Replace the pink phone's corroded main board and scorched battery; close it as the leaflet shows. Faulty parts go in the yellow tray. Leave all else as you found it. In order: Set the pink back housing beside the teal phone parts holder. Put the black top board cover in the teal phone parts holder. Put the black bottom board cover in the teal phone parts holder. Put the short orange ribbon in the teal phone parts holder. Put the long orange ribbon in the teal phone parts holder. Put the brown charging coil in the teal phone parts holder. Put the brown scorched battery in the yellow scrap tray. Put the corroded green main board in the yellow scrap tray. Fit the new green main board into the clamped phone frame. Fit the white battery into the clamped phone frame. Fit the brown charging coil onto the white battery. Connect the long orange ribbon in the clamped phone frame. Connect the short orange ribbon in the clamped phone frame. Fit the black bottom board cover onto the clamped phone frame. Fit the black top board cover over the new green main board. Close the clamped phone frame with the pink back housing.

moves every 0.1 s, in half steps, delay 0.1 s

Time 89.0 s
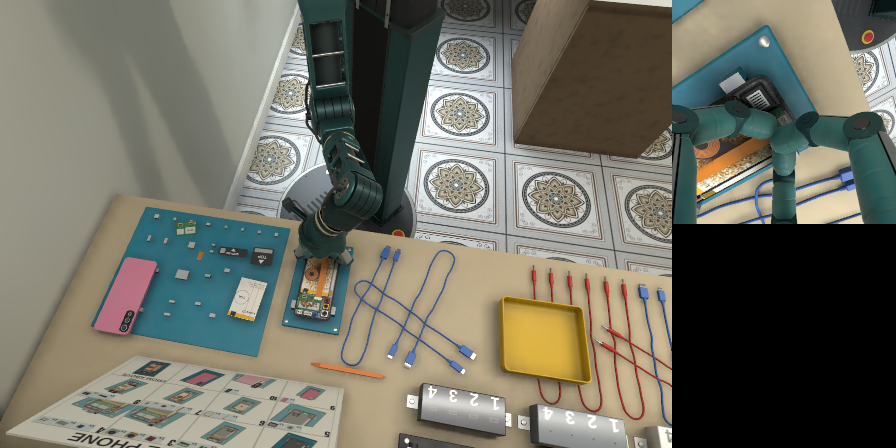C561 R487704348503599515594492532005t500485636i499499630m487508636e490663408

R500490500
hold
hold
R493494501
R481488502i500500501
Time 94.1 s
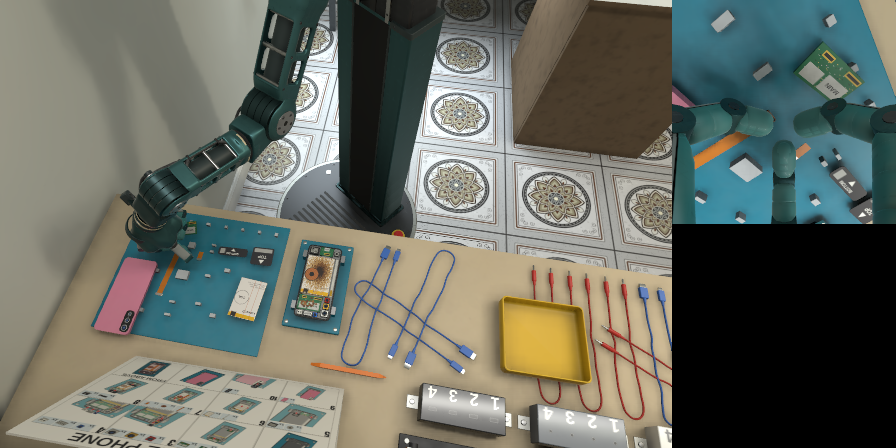C561 R405706353504599514597493525019t500482637i515509636m485509636e459656402

R582470481498484499500
R597476478496478500500
R605482475494472499500
R610486474492470498500
R610490474492470498500
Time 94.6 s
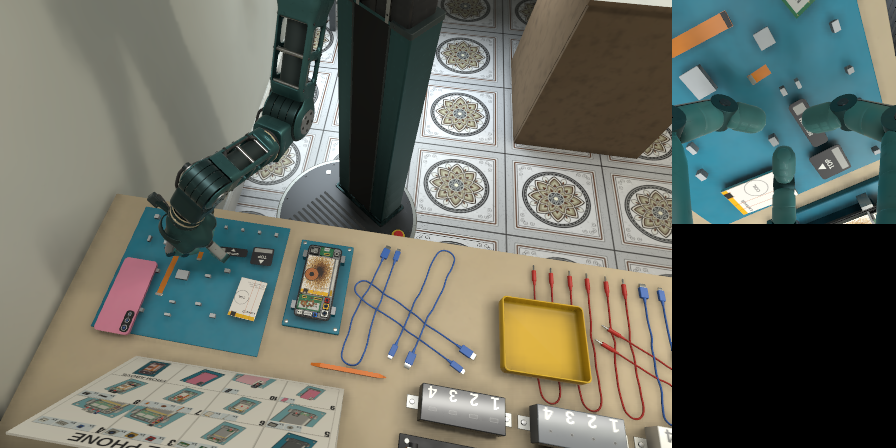C561 R426699348502599511592494539031t500476637i521512637m479512636e470660405

R610494474492468498500
R610498474493468496500
R610500474492470498500
R608502475494472499500
R597506478494474499500
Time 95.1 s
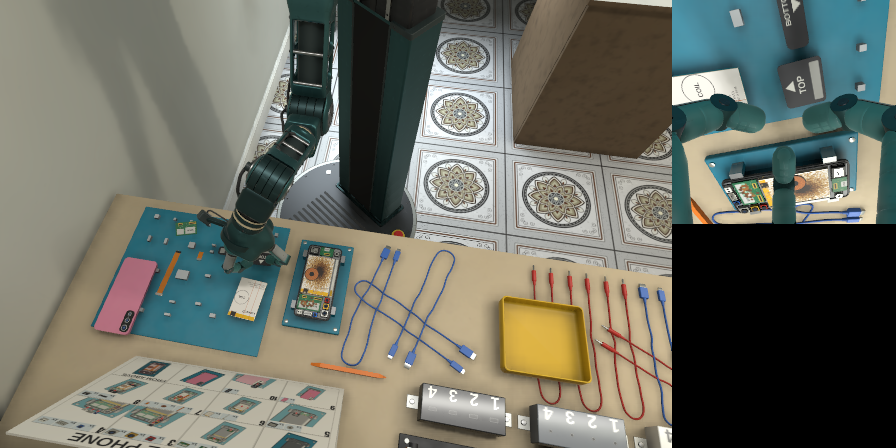C561 R454697340500600504577498563032t500476637i521512637m479512636e480663409

R585508479495478497500
R569508484496486498500
R554510487498492499500
R537510490
R523510494
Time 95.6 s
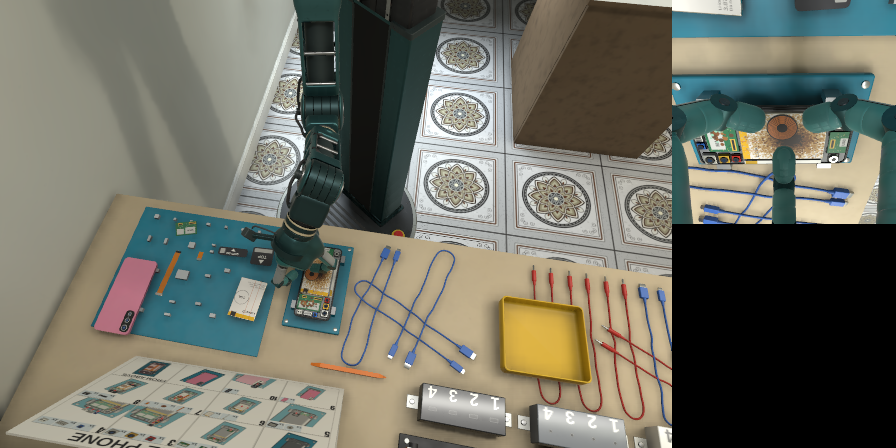C561 R475699335499600500566500575032t500476637i521512637m479512636e486664410

R513508497
R504506500
R500504500
R500502500
hold
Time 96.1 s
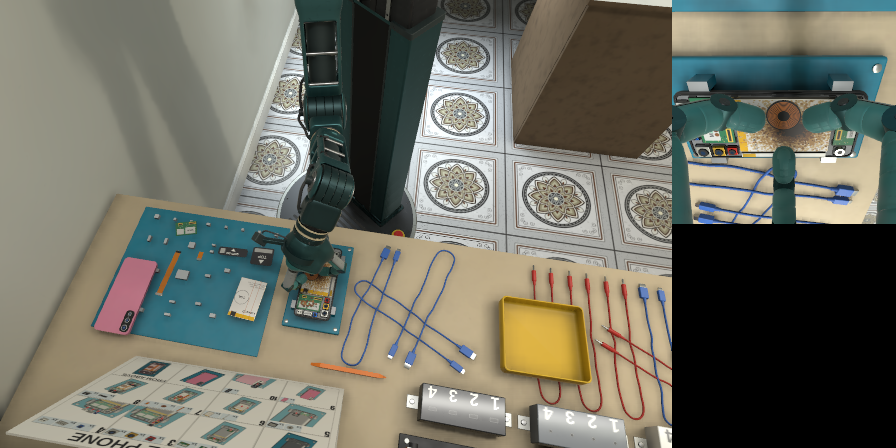C561 R478701334500600500566500576032t500476637i521512637m479512636e487664410

hold
R500510500
R500518500
R500522500
R500520500498500499500
R500516500
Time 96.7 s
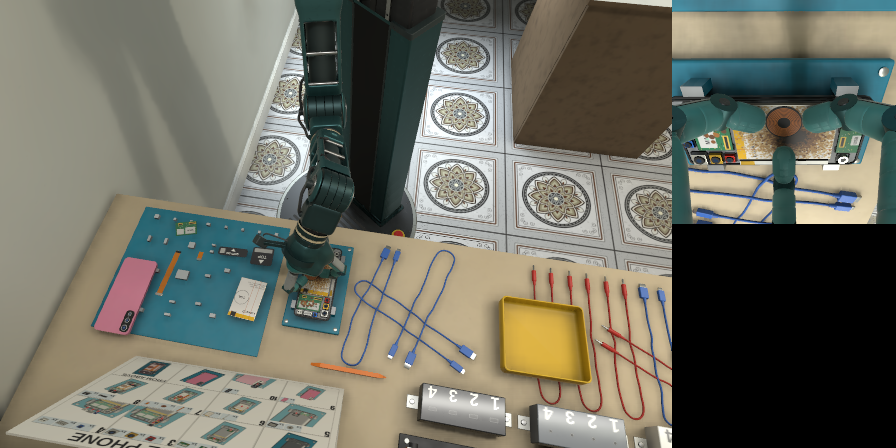C561 R478704334500600500566500575032t500476637i521512637m479512636e487664411

R499510502
hold
hold
Rt500503500i498499500m502499500
Rt500505500i496498500m504498500
Ri496498501
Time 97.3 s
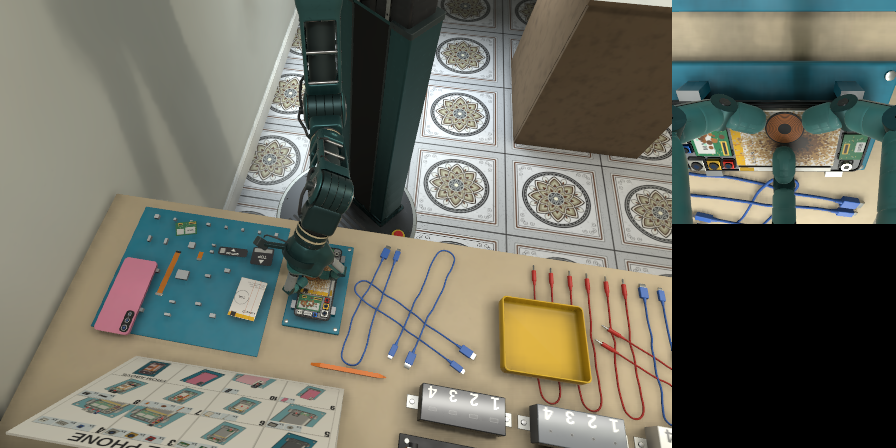C561 R478705334500600499566501576031t500477636i520512636m479512636e487664411

Rt500503501i497498501m504498501
Rt500498500i500500501m500500501
Rt500503498i495497497m505497497
Rt500507495i489494492m511494492
Rt500510493i485492489m515492489
R500506500i485492490
Rt500510494
hold
R500502500
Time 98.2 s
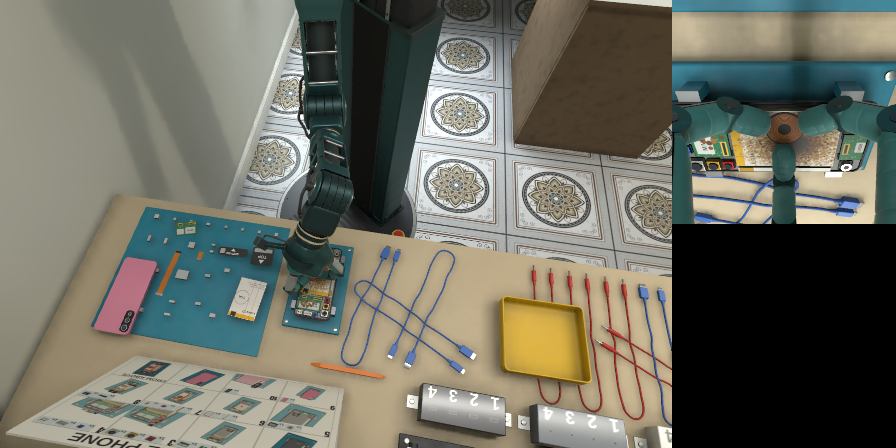C561 R478705334500600499566500576024t500480636i518510636m482510636e487664411

R500500500
R500496500
R500492500
R500490500
R500490500
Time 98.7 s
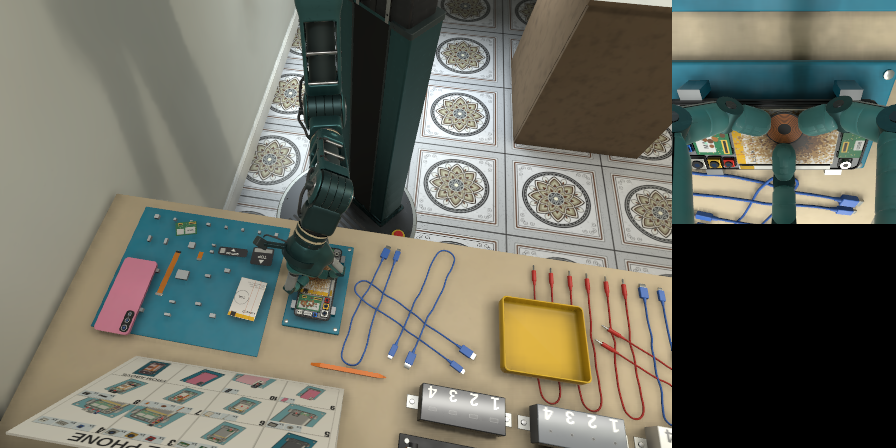C561 R478705334500600499566500576024t500480636i518510636m482510636e487664411

R500490500
R500490500
R500492500
hold
hold
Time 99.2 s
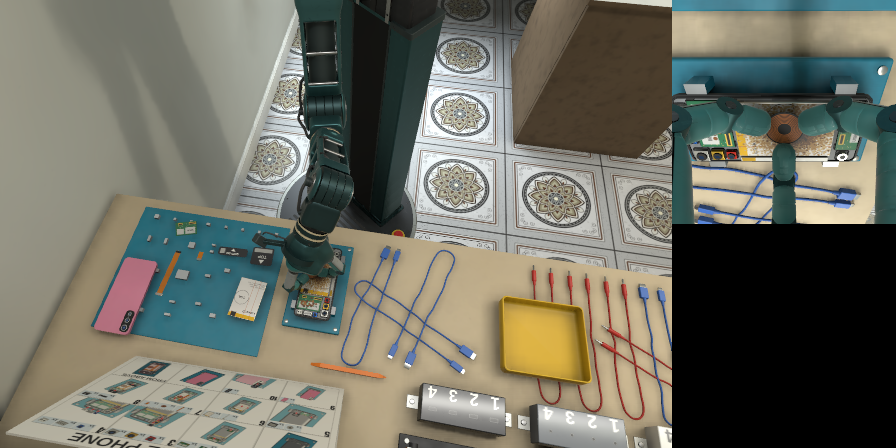C561 R478702334500600499566500576024t500480636i518510636m482510636e487664411

hold
R491494500
R482488500
R465486498
R450488497
R431490494
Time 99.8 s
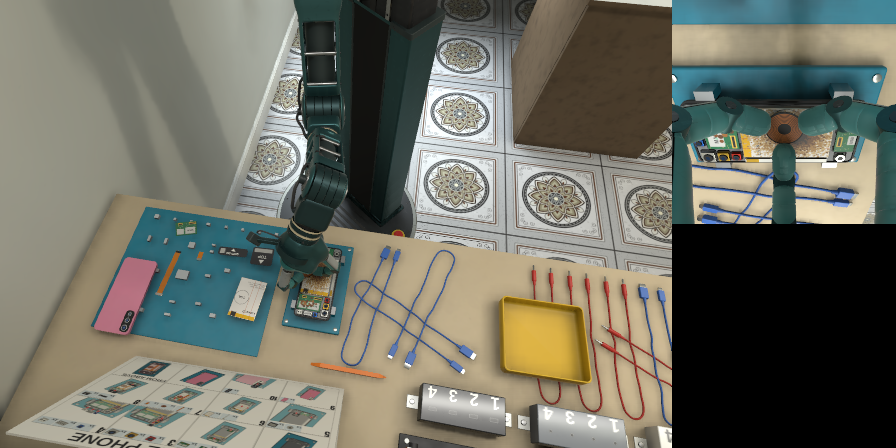C561 R475700334500600500566500576024t500480636i518510636m482510636e486664410

R416494493
R404500493
R397504494
R395506493
R395510493
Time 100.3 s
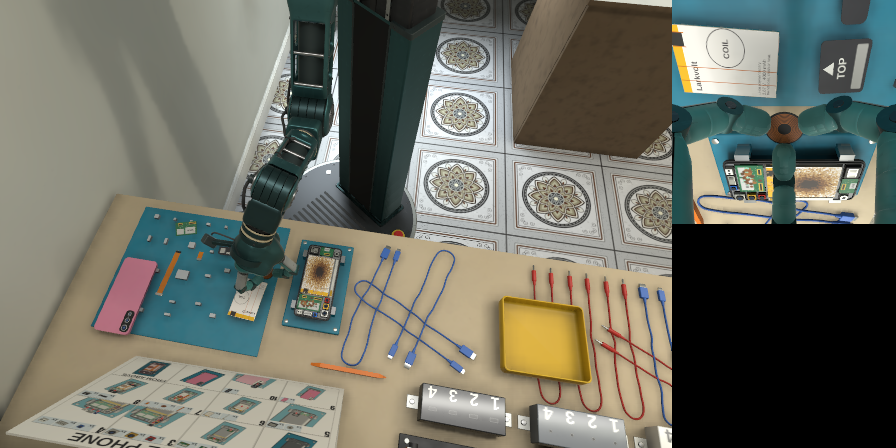C561 R453699333501600500566500576024t500480636i518510636m482510636e479662407

R398516492
R400522493
R411526494
R426530495
R445534497
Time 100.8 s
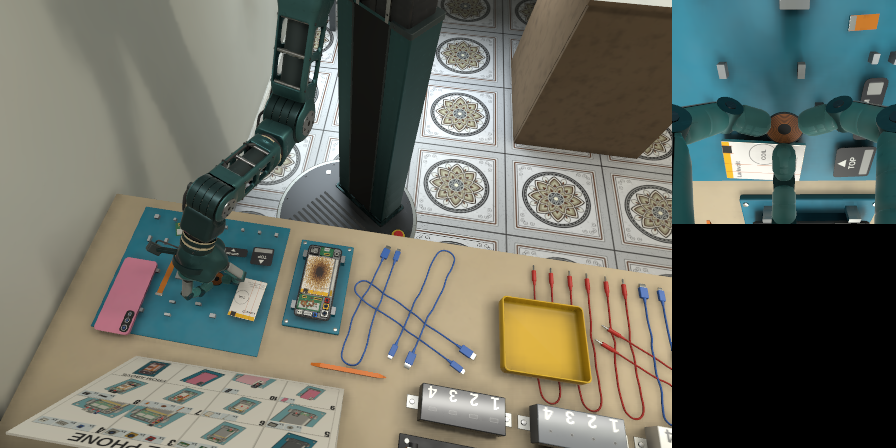C561 R427704331501600500566499576024t500480636i518510636m482510636e468659402

R465534498
R482530500
R494522499
R500514500
R502508501t500510493m514492491
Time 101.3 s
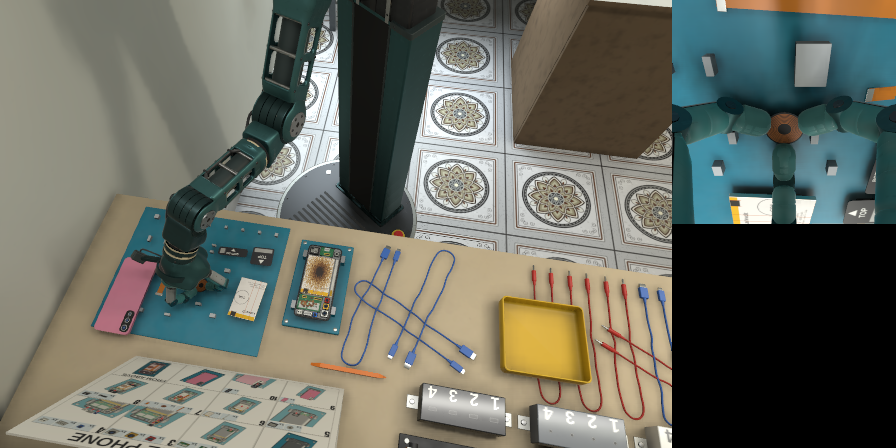C561 R418712331500600500566500576024t500480636i518510636m482510636e464657401

R502504501
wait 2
Rt500505497i492496496m508496496
Rt500500501i499500500m501500500
Rt500499500i501500500m499500500
Rt500498500i502501500m498501500
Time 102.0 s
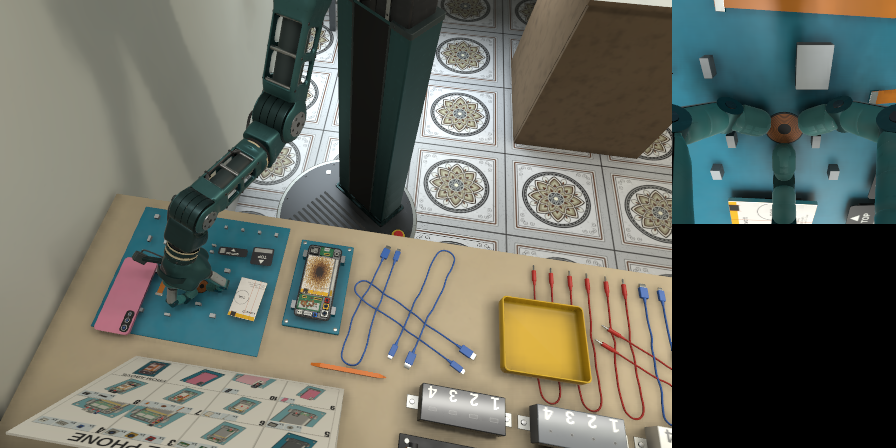C561 R418713331500600499566500576024t500480636i518510636m482510636e464657401

Rt500497500i503501500m497502500
Rt500496500i503502500
R500502500t500495500i505503500m495503500
Rt500495501i505503501m495503501
Rt500496501
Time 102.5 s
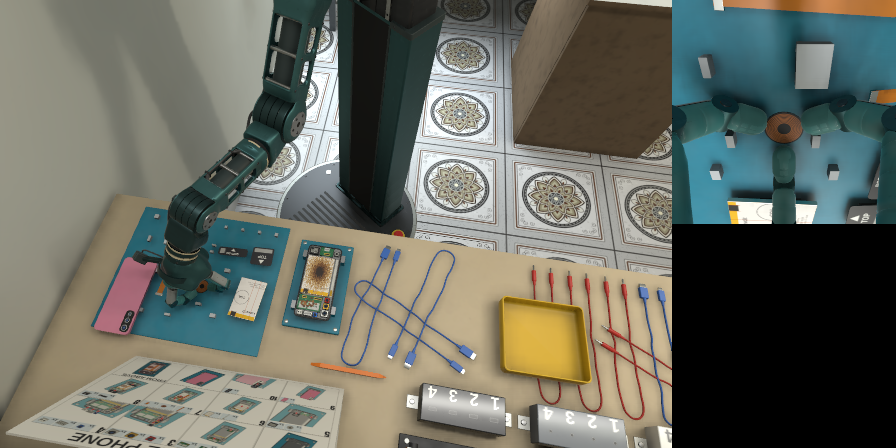C561 R418713331500600500566500576030t500476635i520512635m480512635e464657401

Rt500497501i503502501m497502501
R500500500
R500496500i502501501m498501501
R500490500
R500482500t500501500
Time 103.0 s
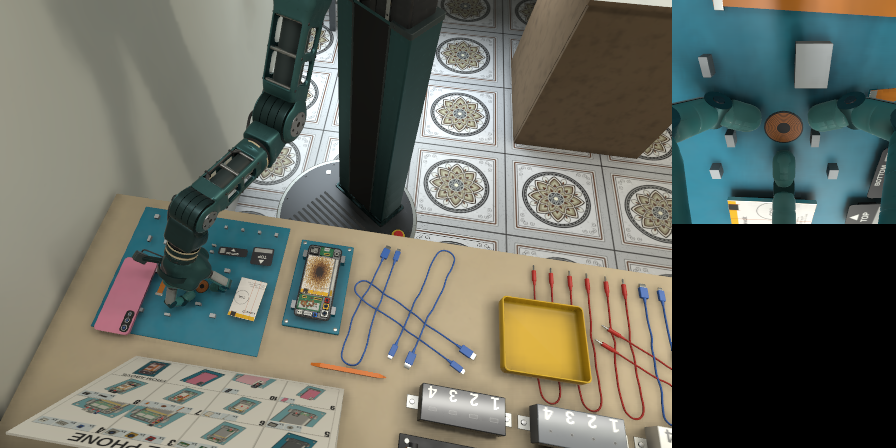C561 R419712331500600500566500576040t500472636i525514636m476514636e464657401

R500470500t500504499i496498498m504498498
R498460499t500501500i499500500m501499500
R498456499t500502499i497498498m504498498
R500458500t500504499i495497498m506497498
R500466500t500499500i500500501m501500500
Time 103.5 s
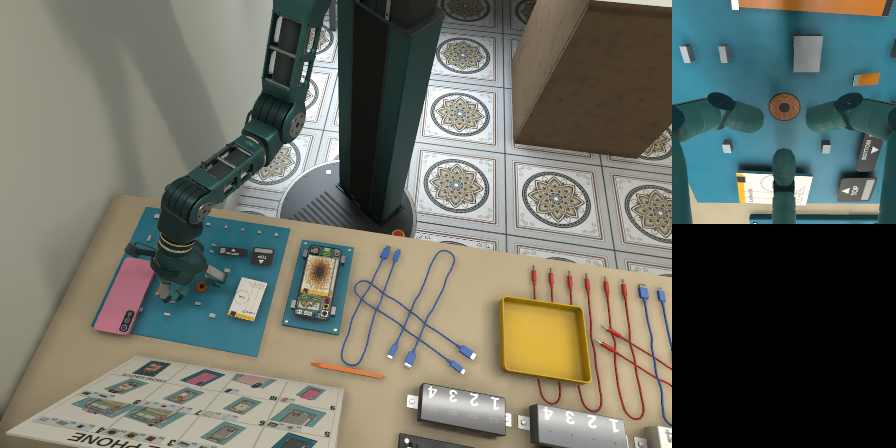C561 R418704331500600499566500576034t500475635i522513635m478513635e464657400

R500476500t500498501m498501502
R500488500
hold
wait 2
Rt500498502i502501502m498501502
Rt500487511i512507511m488507511
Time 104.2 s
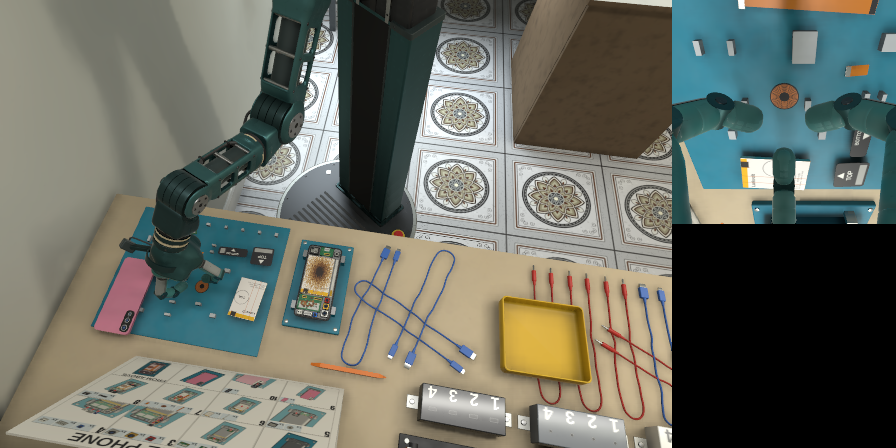C561 R418699331500600500566500576036t500474636i523513636m477513637e463656399

Rt500465517i531518517m469518517
Rt500451514i541524514m459524514
Ri537521505m463521505
Rt500480500
Rt500489498i510506498m490506498
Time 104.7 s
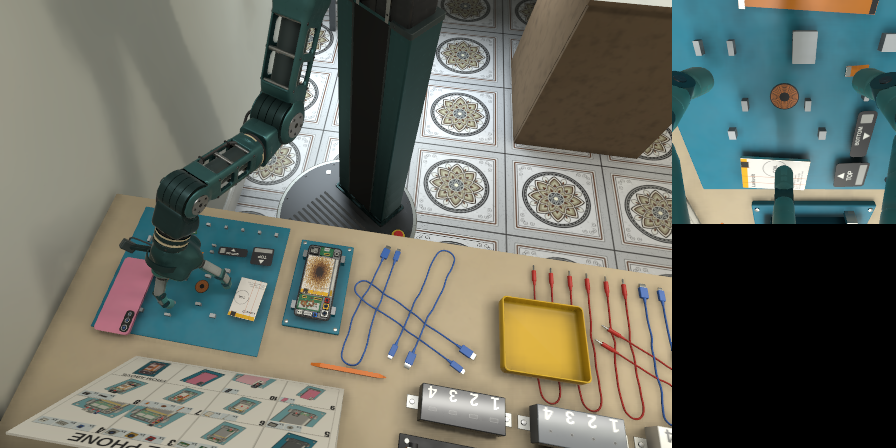C561 R418699331500600500566500576129t500427655i563536654m437536655e463656399

hold
hold
hold
R511498501t500510500i495497500m504498500
R526496502t500513500i490494500m509495500
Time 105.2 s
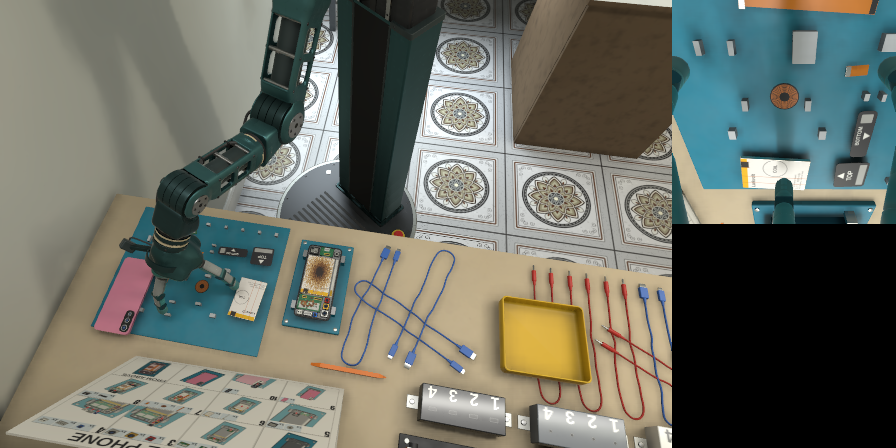C561 R418699331500600500566500576148t500416653i573542652m428542653e463656399

R544494502t500511500i490494500m509495500
R558492505t500507499i491495499m509495499
R576488505t500505500i491495500m509495500
R591488507503498499500t500504500i490494500m509495500
R605488507t500505500i489494500m510494500
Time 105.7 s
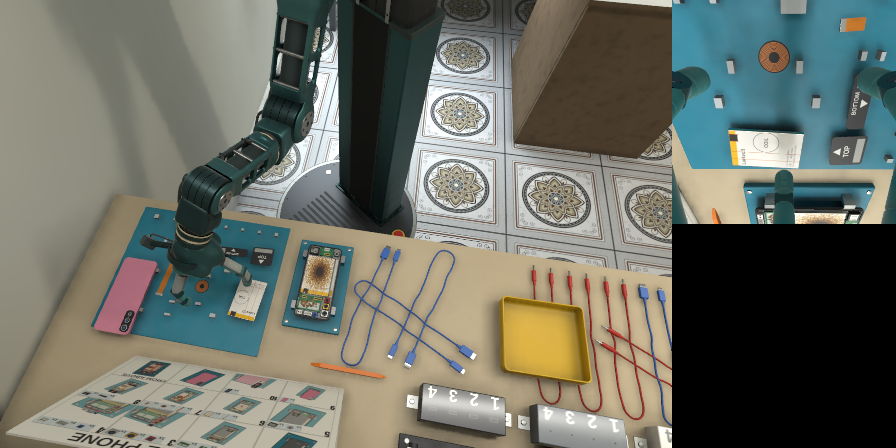C561 R431697332500600499566501576120t500431653i559534652m441534653e469659402

R611488508t500507500i490494500m509495500
R614488509t500508500i490494500m509495500
R613490509t500508500i491495500m510494500
R604494508t500508500i496498500
R591498507t500508500i497498500m504498500
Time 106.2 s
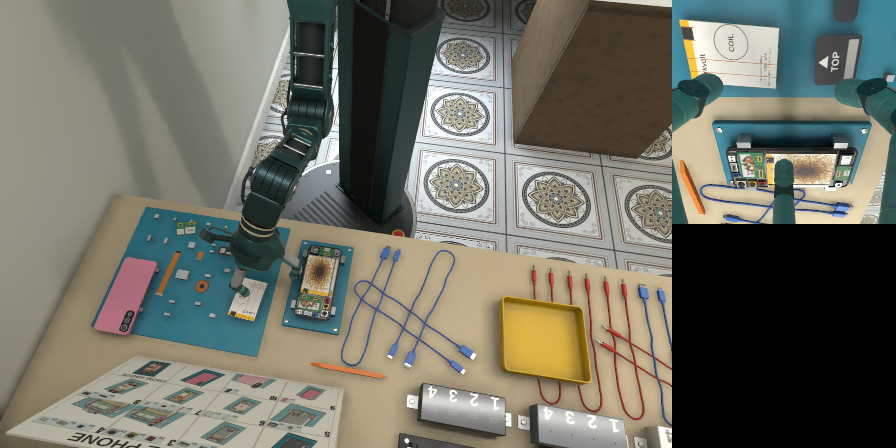C561 R459694333500600500565500576091t500441653i544525653m454526653e480662406

R572502504t500508500m502499500
R556506504501498498500t500499500i498499500m502499500
R537510503t500502500i493496499m508495499
R524512501501500498500t500502500i499500500m501499500
R513510500i497498499m503498499
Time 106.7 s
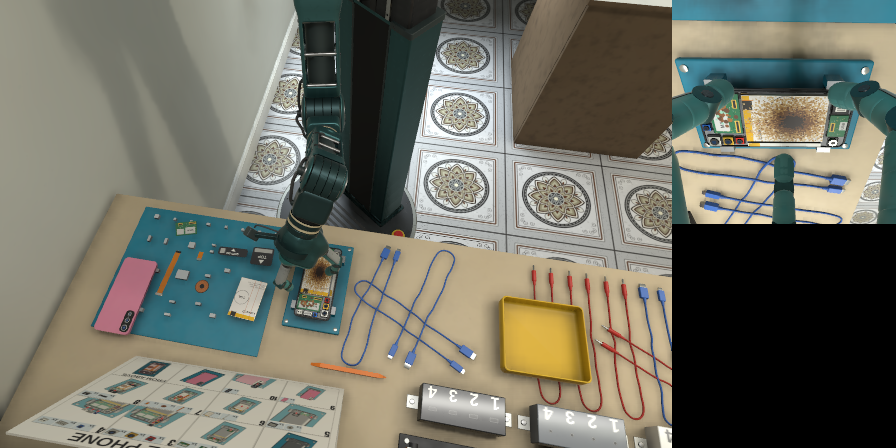C561 R477695334500600500564500576079t500448653i539523652m461523653e486663408

R504506500t500504500i503502500m497502500
hold
hold
hold
R500510500
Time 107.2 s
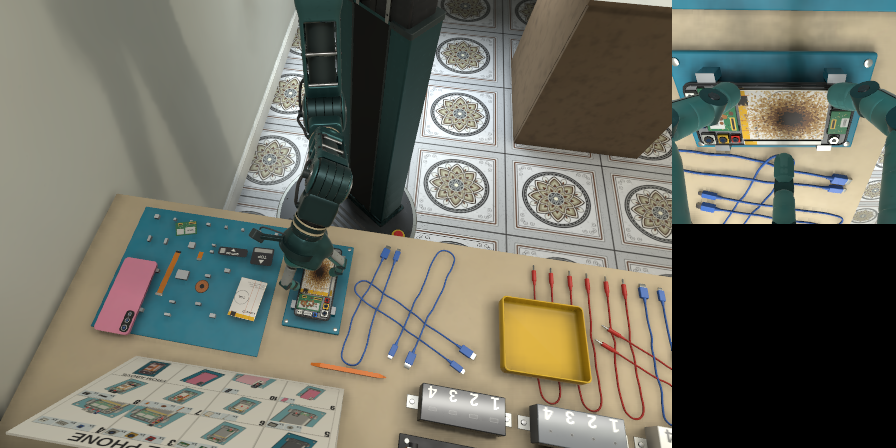C561 R478696334501600501565499576076t500454653i540523652m460523652e487663408

R500520500
R499524502
R499522502
R500514500
R500508500
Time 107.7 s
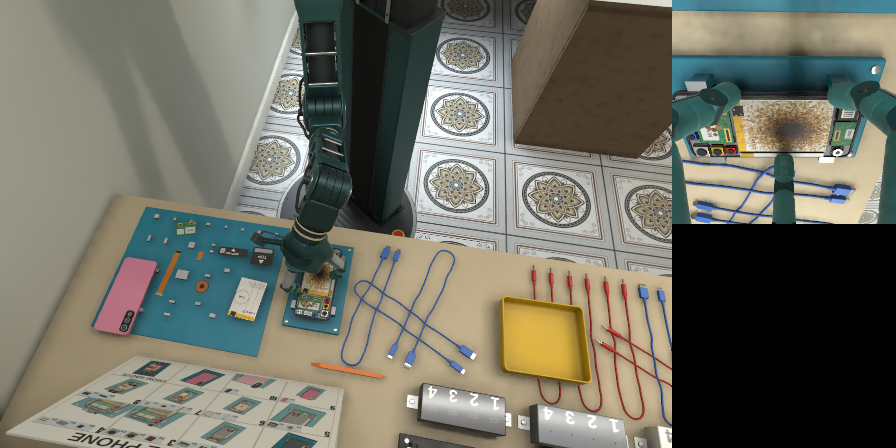C561 R478701334501600501565499576076t500454653i540523652m460523652e486664410

hold
hold
hold
R498506499t500506500i495497501m504498501
Rt500512500i491495501m509495501
Rt500505500i496498501m503498501
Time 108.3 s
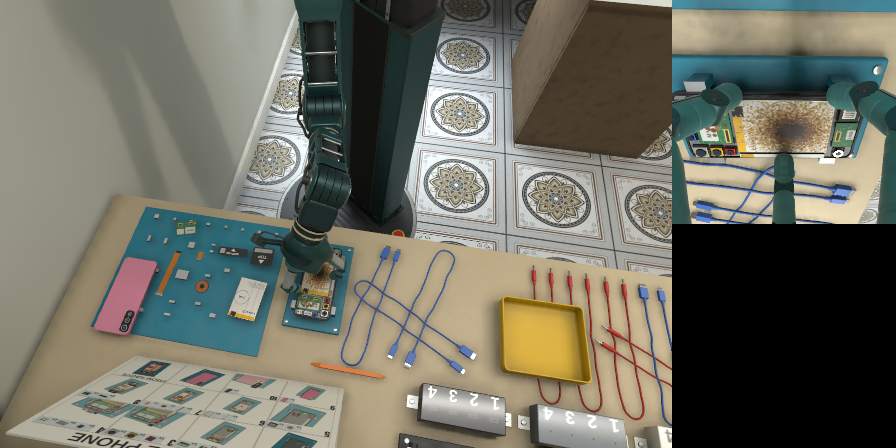C561 R478701334502600500564499576072t500457653i538522653m461523652e486664410

Rt500504499i494497499m508495499
Rt500507498i491495497m514492497
Ri490494497
hold
hold
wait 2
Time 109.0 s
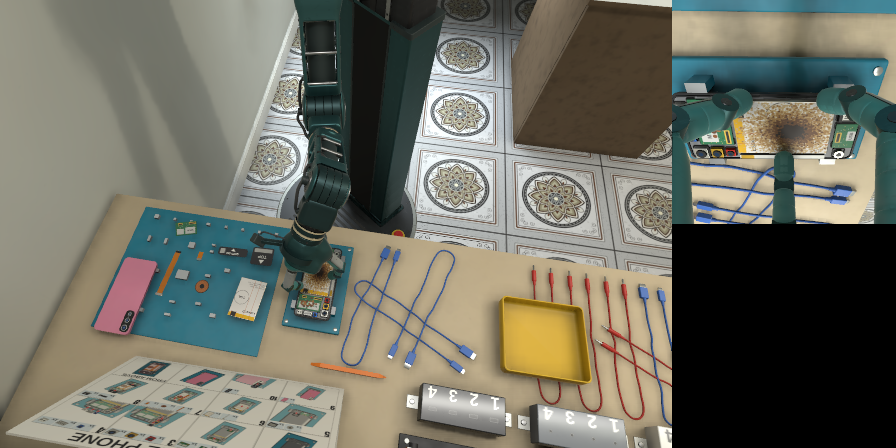C561 R478701334502600500565499576062t500464652i533519652m463522652e486664410

hold
R500502500
R500498500
R500492500
R500486500i493496498
R500482500
R500480500
R500476500
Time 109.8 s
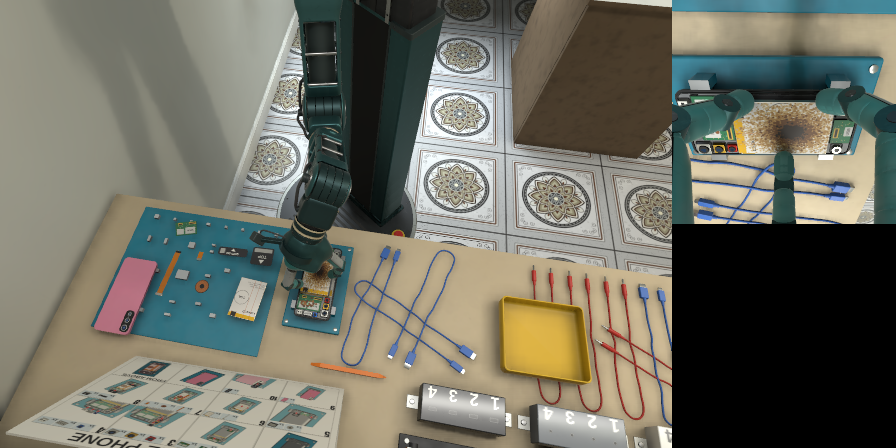C561 R478699334501600501565499576060t500465652i532518652m462522653e486663410

R500478500
R500482500
R500490500
hold
hold
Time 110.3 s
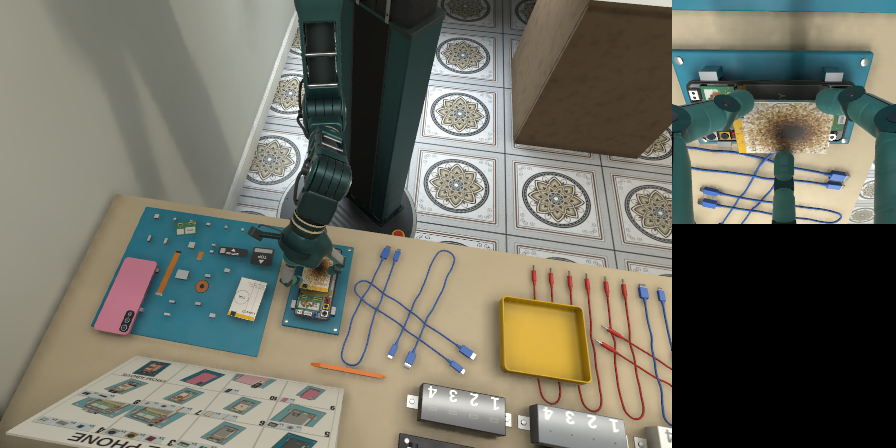C561 R478695334501600501565499576060t500465652i532518652m462522653e487663408

hold
B500500503
B501500510
B502500521
B504500533
R501500498 B505500544
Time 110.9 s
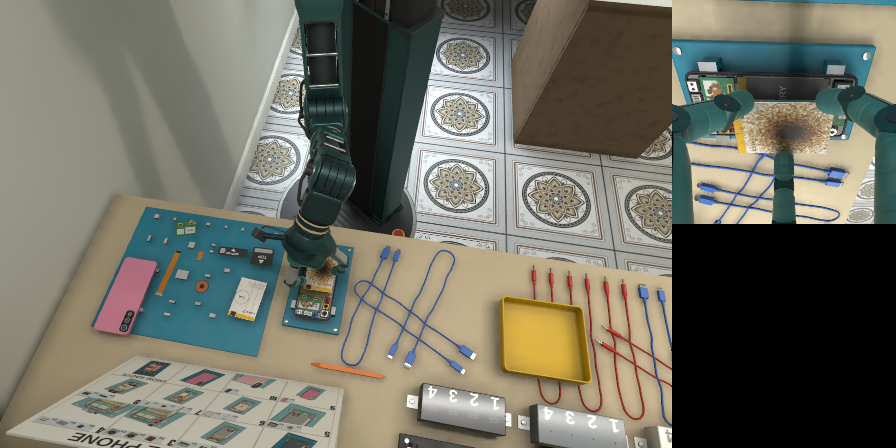C561 R481694334501600501563499578060t500465652i532518652m462522653e487663407

B506500553
B507500561
R502498501 B508500569
R502498501500498500500 B508501575
B509501579
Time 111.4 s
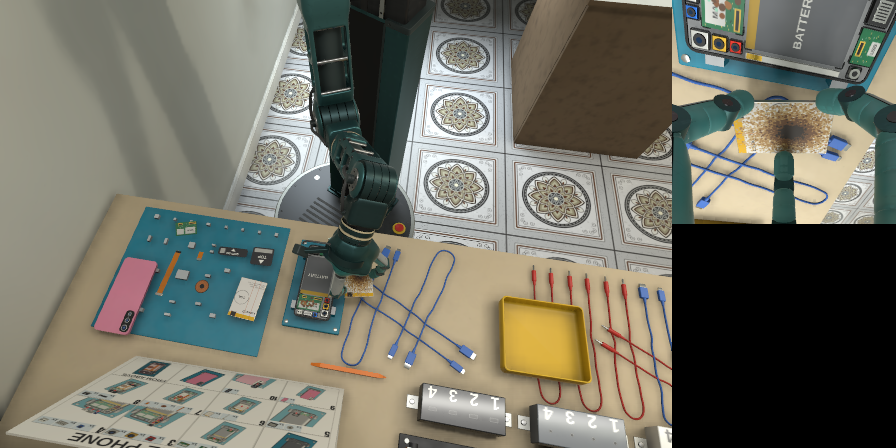C561 R502694330501600501546499589060t500465652i532518652m462522653e494663403

B509501582
B509501583
R500500500 B509501583
B509501580
B509501576
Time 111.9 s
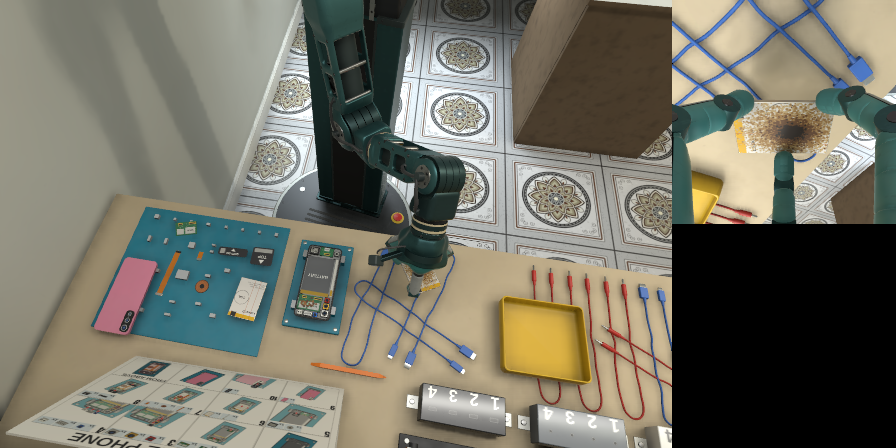C561 R533694332500600501518499598060t500465652i532518652m462522653e504663400

B508501571
R500500500 B507501565
B506500557
B505500548
B504500538
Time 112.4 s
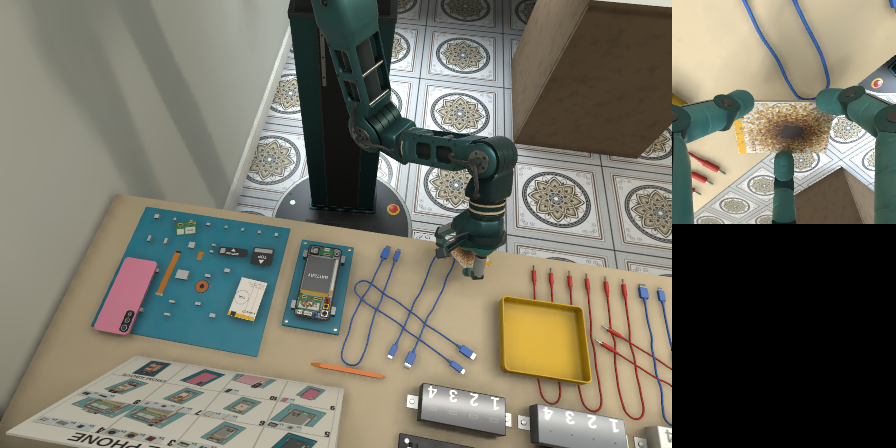C561 R559694340500600501493499600060t500465652i532518652m462522653e514663399

R498500499 B503500528
B502500516
R496500498500502500500
hold
hold
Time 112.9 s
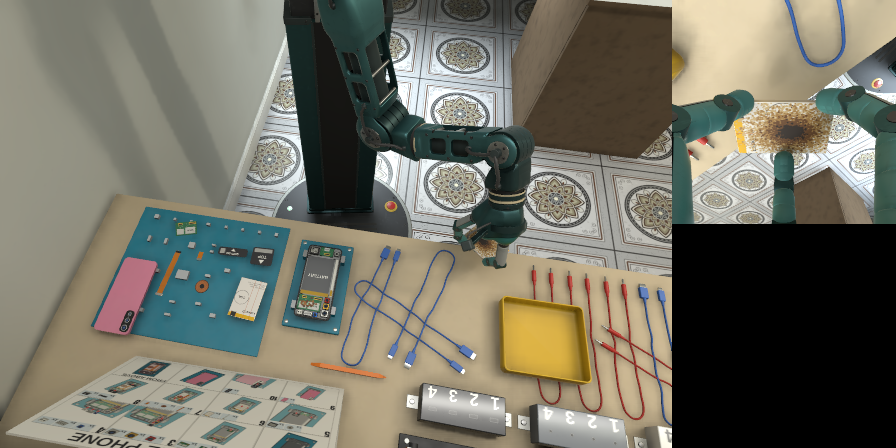C561 R567695345500600501484499599060t500465652i532518652m462522653e517663399

hold
hold
R505500491
R511500483
R520500470500498500500
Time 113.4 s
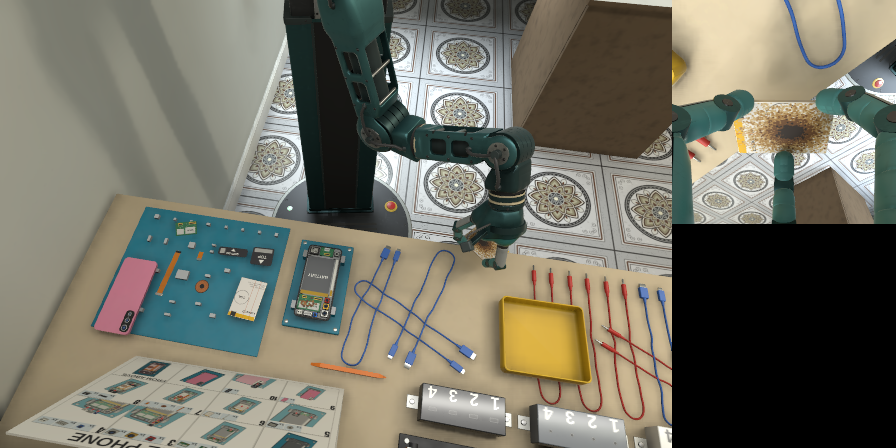C561 R567695343500600501485499599060t500465652i532518652m462522653e517663399

R526500459500496500500
R535498446499494497500
R539500437499492497500
R546500429497490496500
R548502424496488498500
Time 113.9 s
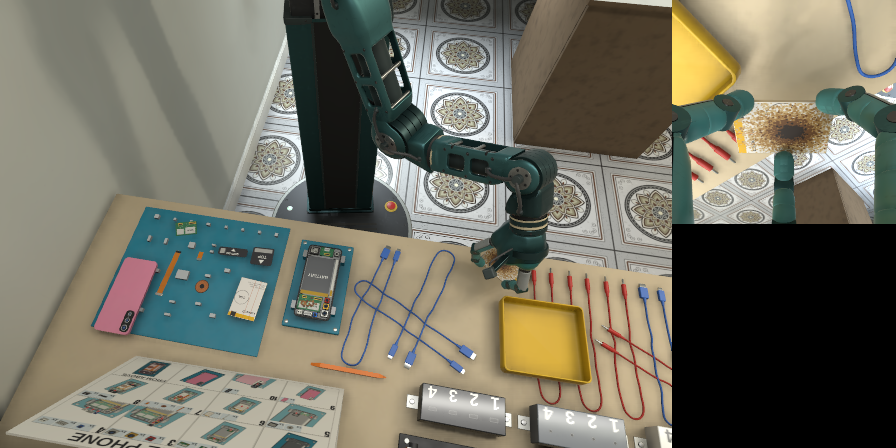C561 R575695330501600501480499598060t500465652i532518652m462522653e524658391

R550502420497486496500
R550502420497486496500
R547504427496486495500
R539506437497488496500
R530506450497492496500
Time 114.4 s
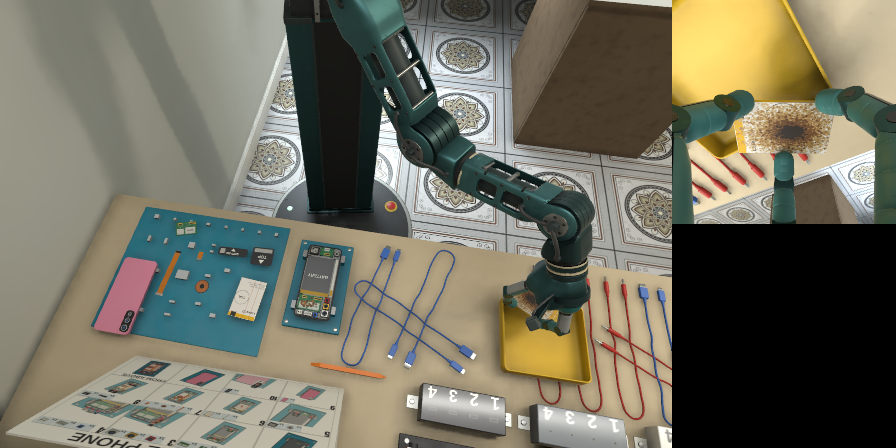C561 R587696311502600500468501595060t500465652i531518652m462522653e534646376

R525506461497494496500
R517508475
R511508483
R507506490
R503504495
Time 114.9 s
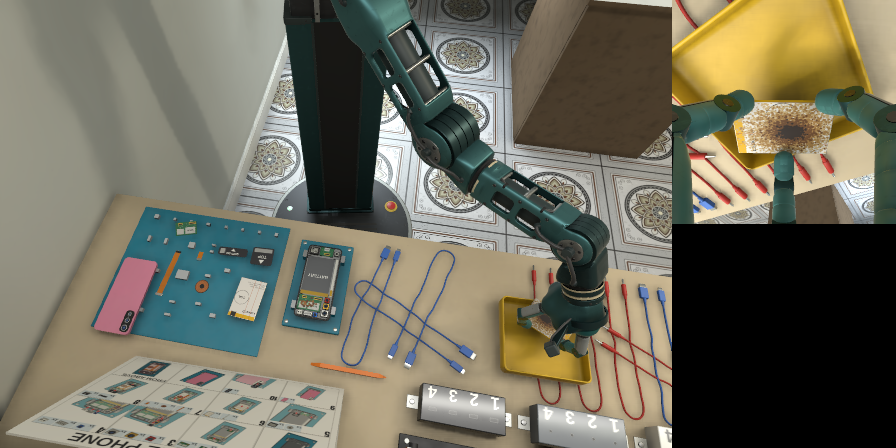C561 R592698303504600499465502594060t500465652i531518652m462522653e539637369

R501502498
hold
hold
R496508498
R494516495500498500500
R492528494
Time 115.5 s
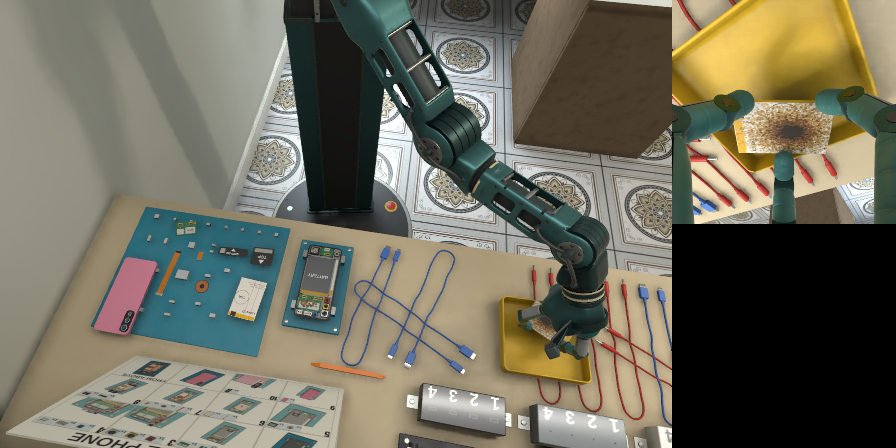C561 R592699302504600499465503594060t500465652i531518652m462522653e540636368

R494536495
R496534498
R498522499
R500512500
R500508500
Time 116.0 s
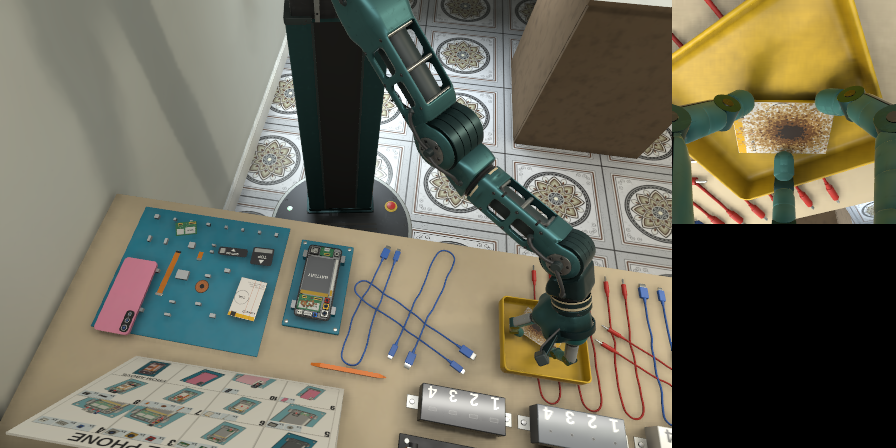C561 R591707301504600499464502593060t500465652i531518652m462522653e540635366

Rt500500499i497498499m510494498
Rt500495500i503502500m504498499
Rt500490501i507504501m497502500
Rt500491501i507504500
R500500500t500494501
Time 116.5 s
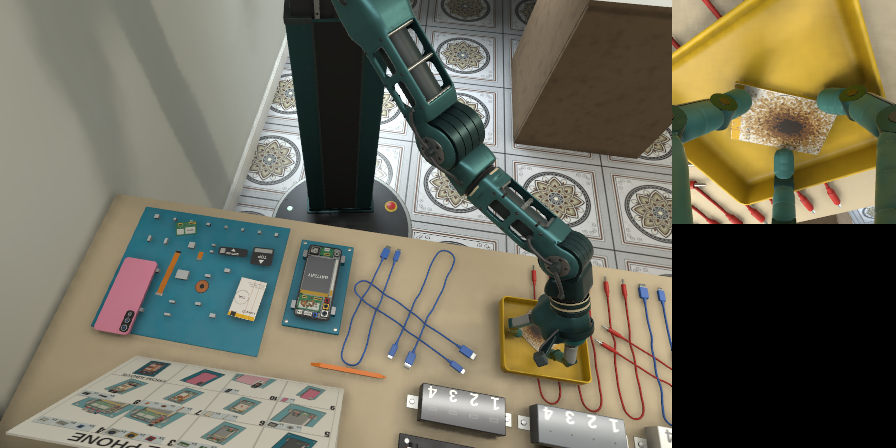C561 R591708301504600499464503593062t500461652i534519652m465520652e540634366

Ri502501500
Rt500497500
Rt500499500
hold
Rt500501500
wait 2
R500488500
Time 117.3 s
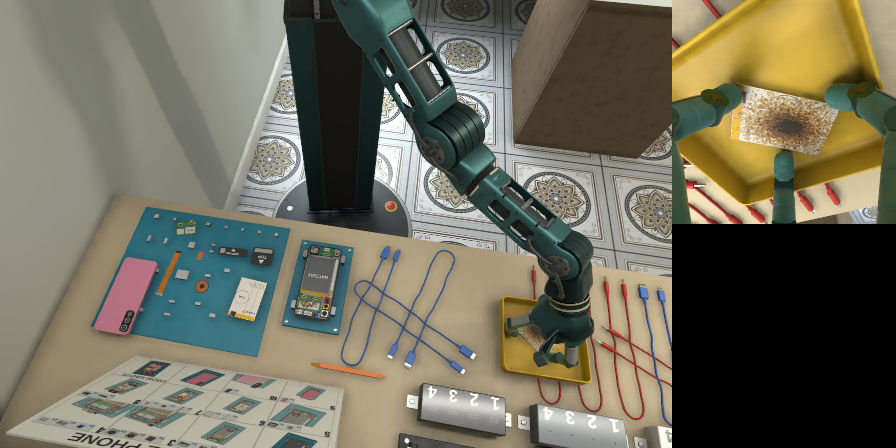C561 R591708301504600499464503593072t500455652i538522652m462522652e540634366

R498474499
R494458499
R483450502
R453458507501504498500
R419470512502510496500t500503500i498499500m502499500
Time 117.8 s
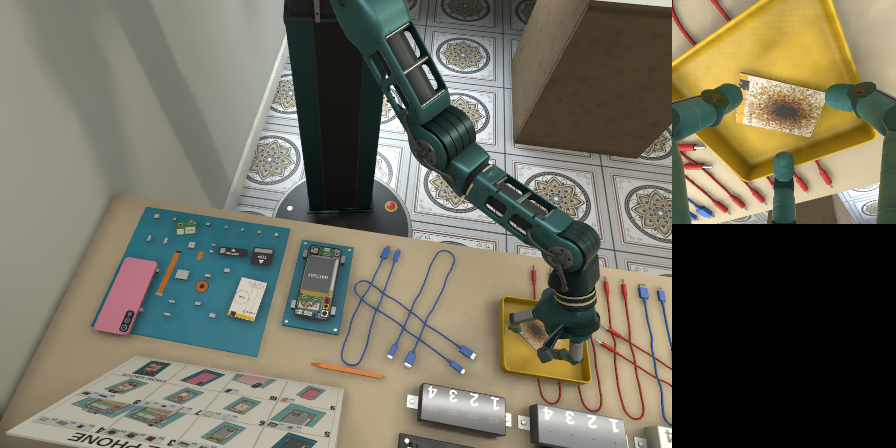C561 R589699301504600498465503593072t500455652i538522652m462522652e538638368

R395482516505518496500t500508500i493496500m507496500
R386486516505526494500t500512500i490494500m510494500
R382488516506532492500t500512500i490494500m510494500
R382490516507534490500t500512500i490494500m510494500
R382494516507536490500t500510500i490494500m510495500
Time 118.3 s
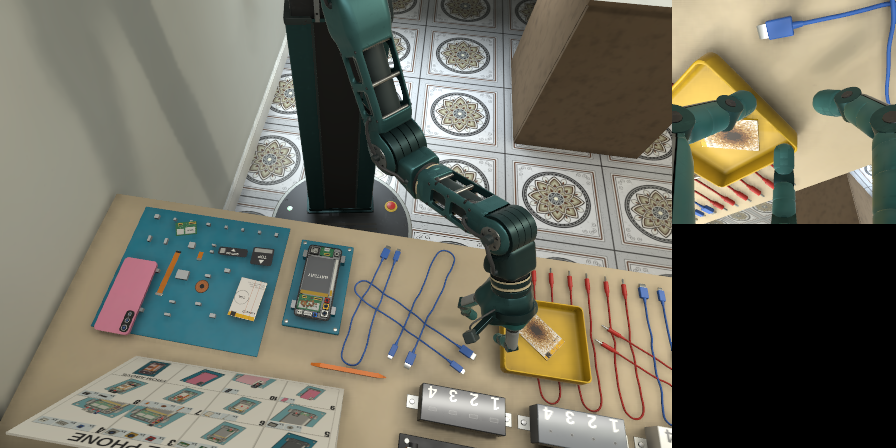C561 R562694306511599500485502599048t500468652i528516652m472516652e521653377

R382496516507538490500t500504499i495497499m505497499
R382496516506538489500t500501500i499499500m501499500
R380496515506538489500t500501500i499499500m501500500
R381498517507538490500t500506499i493496498m507496498
R381498517507538490500t500501500i499499500m501499500
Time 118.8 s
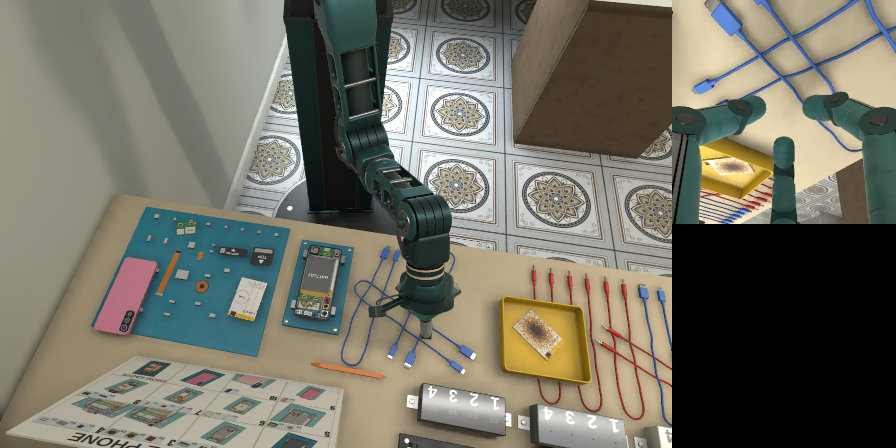C561 R532692310521598499518497598033t500475652i522513652m478512652e506661385

R384500516507536490500t500502499i497498499m503498499
R384502516506536489500t500499501i501501501m498501501
R382502516506536489500
R384504516506534492500
R395504516505528494500
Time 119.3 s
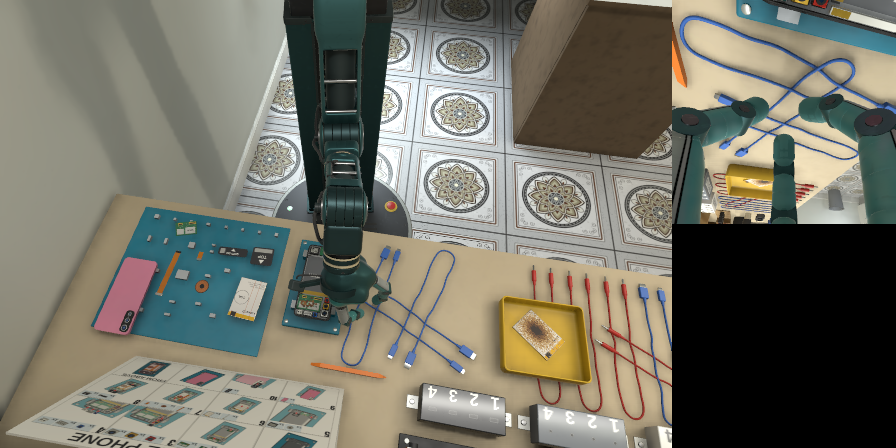C561 R501692315531595496548489587029t500477653i519511652m481511652e495664392

R409506514503520495500
R427508510502512496500
R443508506503508499500
R460508504
R473508504
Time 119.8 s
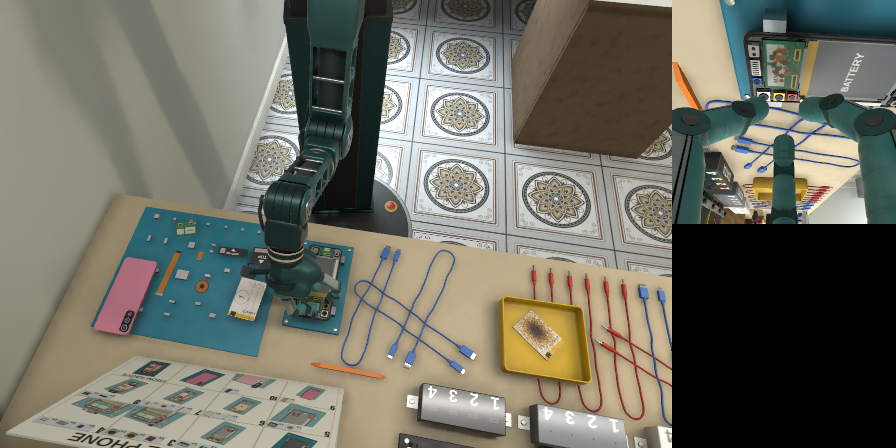C561 R482694318534594494559484579029t500477653i519511652m480511652e489664394

R486508502
R495506502
hold
hold
hold
R500510500
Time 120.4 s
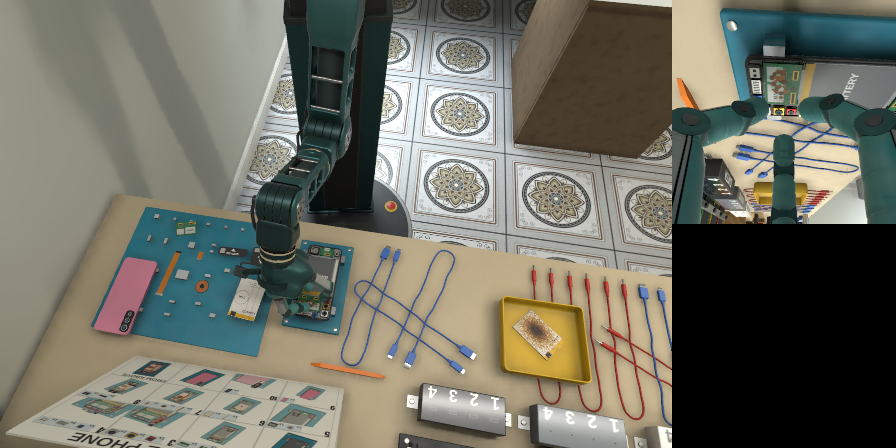C561 R479696319533594494559484579029t500477653i519511652m480511652e488664395

R502520501
R502524501
R503520499
R502514501
R500508500498500499500
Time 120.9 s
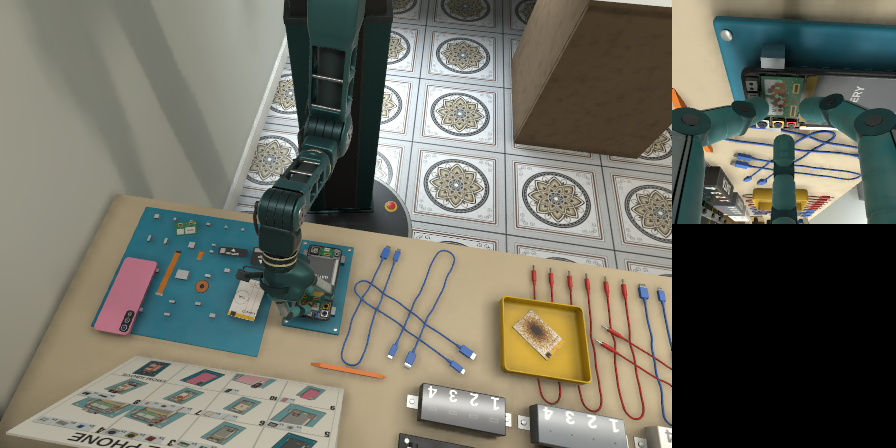C561 R479700319533594494559484579029t500477653i519511652m480511652e489665396

R500504500
hold
Rt500498500
Rt500499500i496498500m504498500
hold
hold
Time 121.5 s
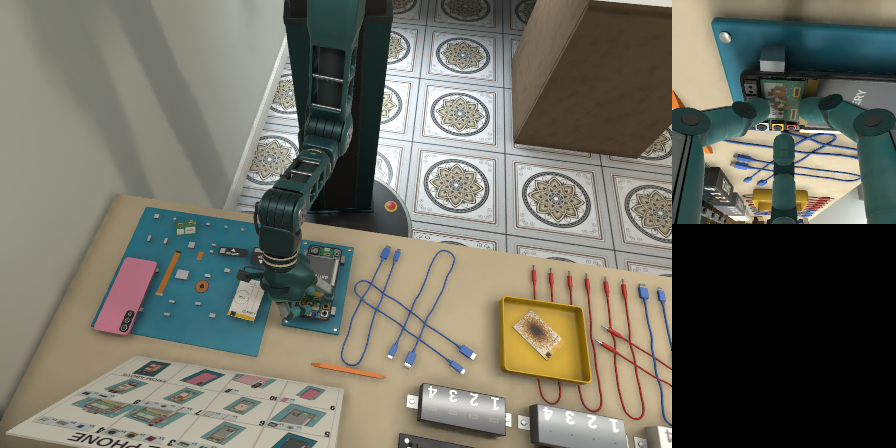C561 R479701319534594493559485579026t500478652i518510652m482511652e489665397

Rt500502500i498499499m502499499
Rt500504498i494497496m504497497
hold
Ri494497497
R500502500
